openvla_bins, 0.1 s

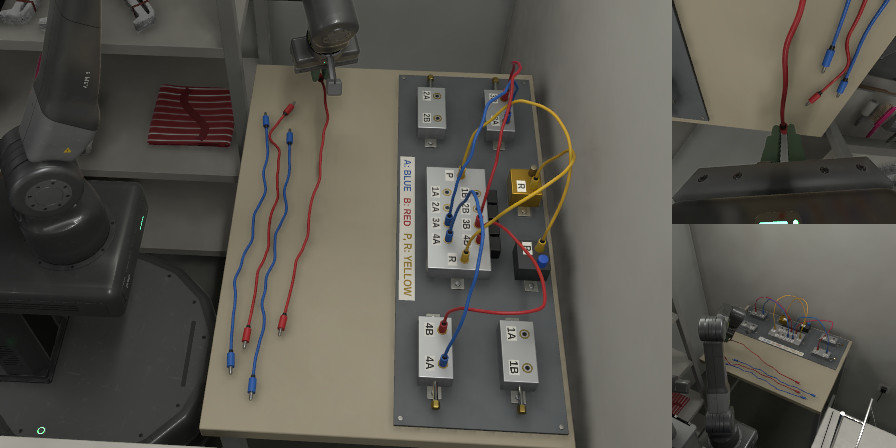R -29 -275 1482, -10 22 97, -97 20 -14, 9. Base. Camera 1948, 0 -57 -82

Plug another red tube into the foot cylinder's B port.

135 127 125 117 126 118 1 128 128 128
